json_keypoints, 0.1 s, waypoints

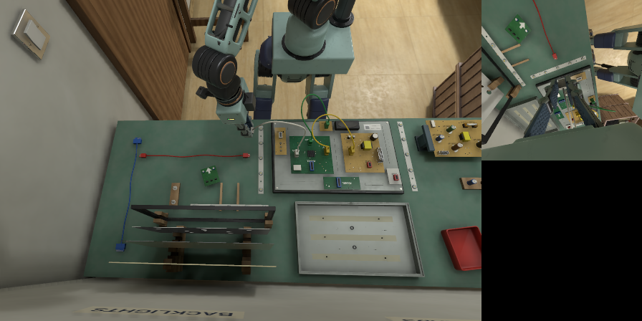R 372 -180 209, -4 20 -98, -100 5 6, 19. Base. Camera 732 -149 880, -36 -7 -93, -4 100 -5
{"arm": {"points": [377.1, -204.3, 326.6, 391.1, -181.5, 208.0, 352.4, -179.4, 210.2]}, "base": [0.0, 0.0, 0.000]}

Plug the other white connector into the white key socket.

{"arm": {"points": [361.3, -189.5, 297.4, 372.5, -147.7, 184.5, 342.5, -146.9, 185.8]}, "base": [0.1, 0.4, 0.000]}
